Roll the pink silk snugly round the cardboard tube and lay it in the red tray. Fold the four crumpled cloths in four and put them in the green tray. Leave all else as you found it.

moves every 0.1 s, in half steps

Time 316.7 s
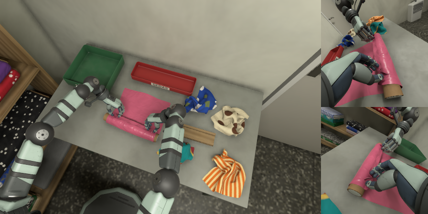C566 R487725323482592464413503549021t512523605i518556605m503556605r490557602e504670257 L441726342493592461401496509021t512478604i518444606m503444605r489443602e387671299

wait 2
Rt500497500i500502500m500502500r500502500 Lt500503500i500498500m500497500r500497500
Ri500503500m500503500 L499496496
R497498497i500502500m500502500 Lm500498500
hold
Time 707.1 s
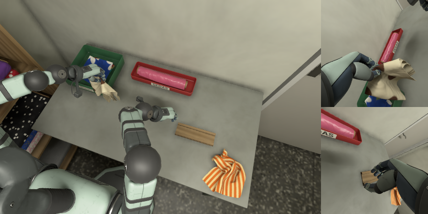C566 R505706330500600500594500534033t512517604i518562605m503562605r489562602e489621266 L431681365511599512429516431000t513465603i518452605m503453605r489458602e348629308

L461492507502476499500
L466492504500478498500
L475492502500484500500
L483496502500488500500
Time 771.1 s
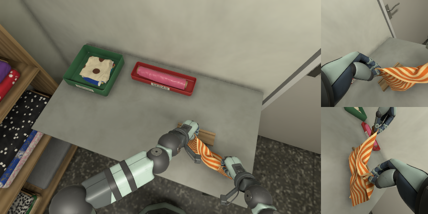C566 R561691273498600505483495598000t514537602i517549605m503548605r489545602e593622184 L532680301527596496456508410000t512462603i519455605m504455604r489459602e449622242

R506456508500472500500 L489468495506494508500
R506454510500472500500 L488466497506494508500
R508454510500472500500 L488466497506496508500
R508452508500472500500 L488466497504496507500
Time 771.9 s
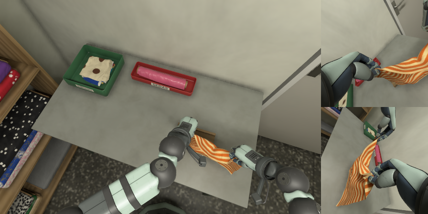C566 R564672278497600504445495584000t514537602i517549605m503548604r489545602e595624186 L527667301517598506462512408000t512462603i519455605m504455604r489459602e453616232

R506452510502472500500 L489466495504496507500
R506456508502472500500 L491470496504496507500
R505460505500476500500i500491497 L491472496505496505500
R503468505500482500500 L491478496505496505500e507498498
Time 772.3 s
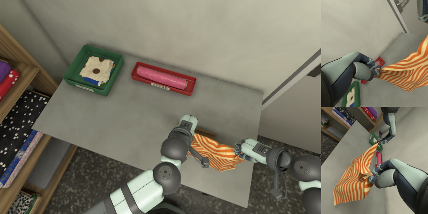C566 R566661280496600504427495569000t515537602i517549605m503548604r489545602e593625190 L525659300511599510465513407000t512462603i519455605m504455604r489459602e456615227

R501480504500488500500 L493484496e503502505
R500488502500494500500m500497499r500499500 L496492499
hold
hold
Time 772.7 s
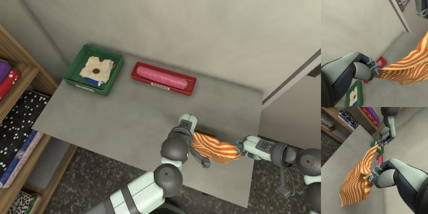C566 R567658281496600503423495564000t515537602i518549605m503548605r489545602e592625193 L524657300509599511466514407000t512462603i519455605m504455604r489459602e456615227

R499500498500500500500t500510496
hold
hold
hold
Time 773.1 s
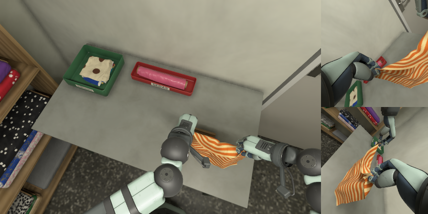C566 R567658281496600503423495564000t515537602i518549605m503548605r489544602e592625193 L524657300509599511466514407000t512462603i519455605m504455604r489459602e456615227

hold
hold
hold
hold
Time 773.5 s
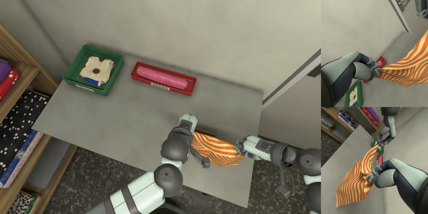C566 R567658281496600503423495564000t515537602i518549605m503548605r489544602e592625193 L524657300509599511466513407000t512462603i519455605m504455604r489459602e456615227

hold
hold
hold
hold
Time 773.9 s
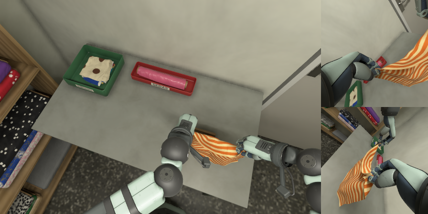C566 R567658281496600503423495564000t515537602i518549605m503548605r489544602e592625193 L524657300509599511466513407000t512462603i519455605m504455604r489459602e456615227

hold
hold
hold
hold
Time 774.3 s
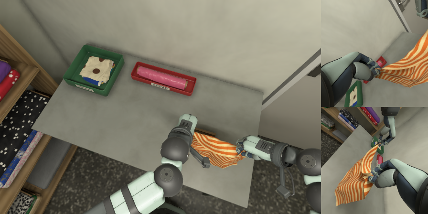C566 R567658281496600503423495564000t515537602i518549605m503548605r489544602e592625193 L524657300509599511466513407000t512462603i519455605m504455604r489459602e456615227

hold
hold
hold
hold
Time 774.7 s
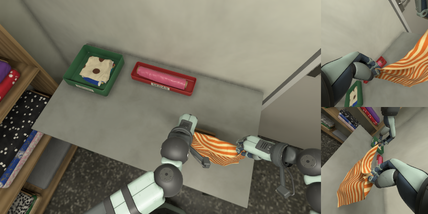C566 R567658281496600503423495564000t515537602i518549605m503548605r489544602e592625193 L524657300509599511466513407000t512462603i519455605m504455604r489459602e456615227

hold
hold
hold
hold
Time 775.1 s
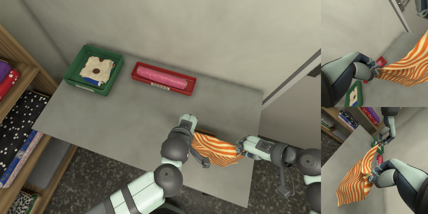C566 R567658281496600503423495564000t515537602i518549605m503548605r489544602e592625193 L524657300509599511466513407000t512462603i519455605m504455604r489459602e456615227

hold
hold
hold
hold
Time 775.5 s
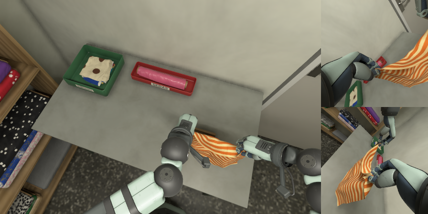C566 R567658281496600503423495564000t515537602i518549605m503548605r489544602e592625193 L524657300509599511466513407000t512462603i519455605m504455604r489459602e456615227

hold
hold
hold
hold
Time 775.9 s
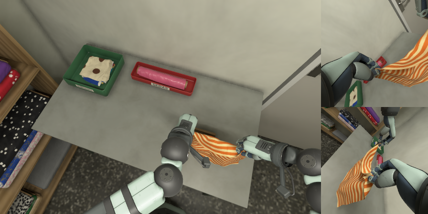C566 R567658281496600503423495564000t515537602i518549605m503548605r489544602e592625193 L524657300509599511466513407000t512462603i519455605m504455604r489459602e456615227

hold
hold
B501502500
B503508500
B506517500
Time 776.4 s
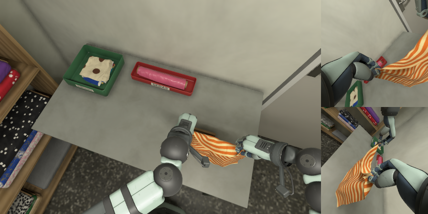C566 R566658281495600503423494564000t515537602i518549605m503548605r489544602e591625194 L524657301509599511466514407000t512462603i519455605m504455604r489459602e455615228

B509527500
B512535500
R491498502 B514543500
B516549501
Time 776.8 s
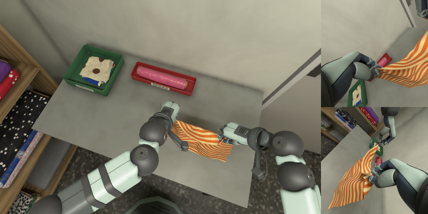C566 R551658293495600503423495564000t515537602i518549605m503548605r489544602e579625204 L508658313509599511466513407000t512462603i519455605m504455604r489459602e442615238

B518554501
B520558500
B521561500
B522563501
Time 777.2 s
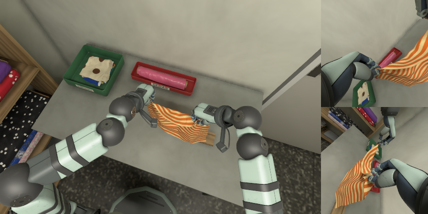C566 R529658311495600503423494564000t515537602i518549605m503548605r489544602e558625221 L487657330509599511466513407000t512462603i519455605m504455604r489459602e421615255

B522563501
B521562500
B520560500
B519557500
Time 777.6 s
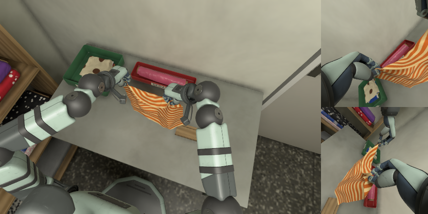C566 R506658329496600503423495564000t515537602i518549605m503548605r489544602e535625239 L463658348509599511466513407000t512462603i519455605m504455604r489459602e398615273

B518552501
B516547501
B514540500
B511532500
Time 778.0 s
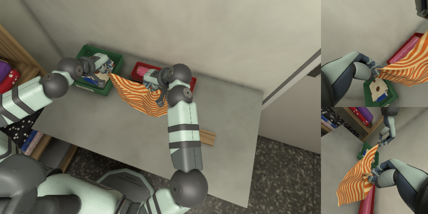C566 R490658341496600503423495564000t515537602i518549605m503548605r489544602e517625253 L448658361509599511466513407000t512462603i519455605m504455604r489459602e381615287

B508523500
B505515500
B502507500
hold
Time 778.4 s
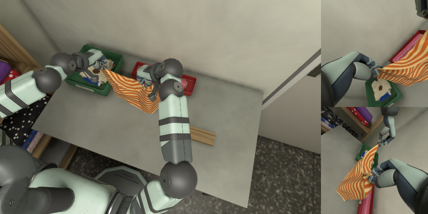C566 R485658346496600503423495564000t515537602i518549605m503548605r489544602e511625258 L442658365509599511466513407000t512462603i519455605m504455604r489459602e375615291

hold
hold
hold
hold
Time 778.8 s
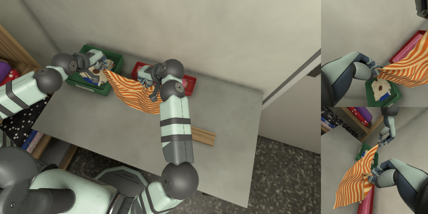C566 R485658346495600503423495564000t515537602i518549605m503548605r489544602e511625258 L442657365509599511466513407000t512462603i519455605m504455604r489459602e375615291

hold
hold
hold
hold
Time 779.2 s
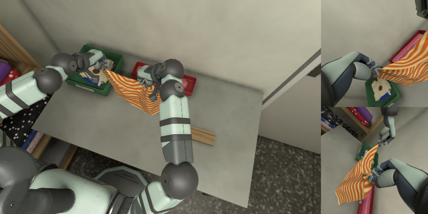C566 R485658346496600503423495564000t515537602i518549605m503548605r489544602e511625258 L442657365509599511466514407000t512462603i519455605m504455604r489459602e375615292

hold
hold
hold
hold
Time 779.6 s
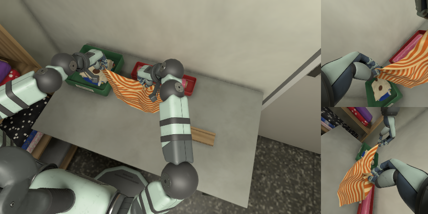C566 R485658346496600503423495564000t515537602i518549605m503548605r489544602e511625258 L442657365509599511466513407000t512462603i519455605m504455604r489459602e375615292

hold
hold
hold
hold
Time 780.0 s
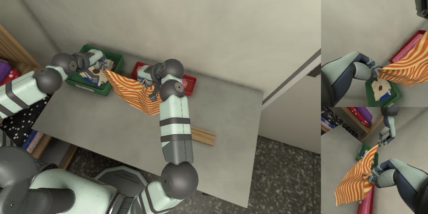C566 R485658346496600503423495564000t515537602i518549605m503548605r489544602e511625258 L442657365509599511466513407000t512462603i519455605m504455604r489459602e375615292

hold
hold
hold
hold
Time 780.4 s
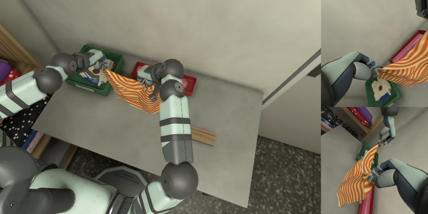C566 R485658346496600503423495564000t515537602i518549605m503548605r489544602e511625258 L442657365509599511466514407000t512462603i519455605m504455604r489459602e375615292

hold
hold
hold
hold
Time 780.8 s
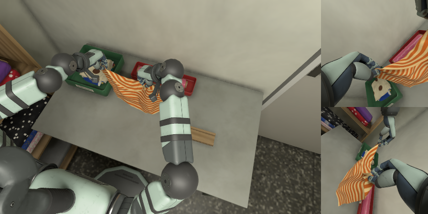C566 R485658346496600503423495564000t515537602i518549605m503548605r489544602e511625258 L442657365509599511466513407000t512462603i519455605m504455604r489459602e375615292

hold
hold
hold
hold
hold
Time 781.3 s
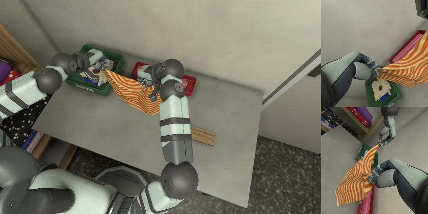C566 R485658346496600503423495564000t515537602i518549605m503548605r489544602e511625258 L442657365509599511466513407000t512462603i519455605m504455604r489459602e375615292

hold
hold
hold
hold
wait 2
